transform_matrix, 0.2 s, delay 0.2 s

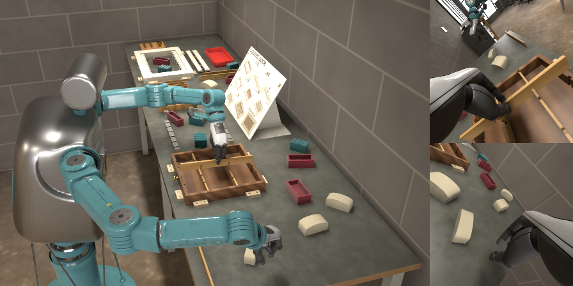R 574 -558 78, 7 4 -100, 90 44 8, 8, tips 15 30 125, 15 64 125, 7 44 74. L 569 -77 93, -5 -1 -100, -8 100 -1, 0, tips 15 -39 124, 16 -55 126, 7 -45 63. Base. Camera 219 -1374 978, 22 83 -52, 96 -26 -2
right matrix: -0.439 0.896 0.070 0.574 0.899 0.437 0.037 -0.558 0.002 0.079 -0.997 0.078; gripper: 0.008; thumb: 0.015 0.030 0.125; index: 0.015 0.064 0.125; middle: 0.007 0.044 0.074
left matrix: -0.996 -0.079 -0.049 0.569 -0.079 0.997 -0.012 -0.077 0.050 -0.008 -0.999 0.093; gripper: 0.000; thumb: 0.015 -0.039 0.124; index: 0.016 -0.055 0.126; middle: 0.007 -0.045 0.063
base: 0.000 0.000 0.000

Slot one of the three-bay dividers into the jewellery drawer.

right matrix: -0.440 0.895 0.070 0.574 0.898 0.438 0.037 -0.557 0.002 0.079 -0.997 0.078; index: 0.015 0.063 0.125; middle: 0.007 0.044 0.075
left matrix: -0.997 -0.068 -0.034 0.570 -0.068 0.998 -0.010 -0.074 0.034 -0.008 -0.999 0.076; thumb: 0.017 -0.050 0.121; index: 0.017 -0.044 0.122
